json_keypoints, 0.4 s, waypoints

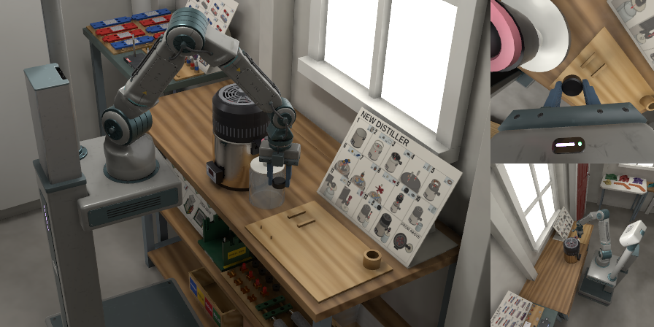R 420 -253 135, 0 -2 -100, 79 -61 1, 39. Base. Camera -460 -1819 1363, 37 75 -55, 90 -44 0
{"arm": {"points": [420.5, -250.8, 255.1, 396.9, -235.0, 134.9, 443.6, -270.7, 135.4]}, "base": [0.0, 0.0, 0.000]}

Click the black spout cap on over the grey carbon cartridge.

{"arm": {"points": [427.4, -207.6, 361.6, 406.1, -198.6, 241.7, 447.1, -218.2, 241.5]}, "base": [0.0, 0.1, 0.000]}
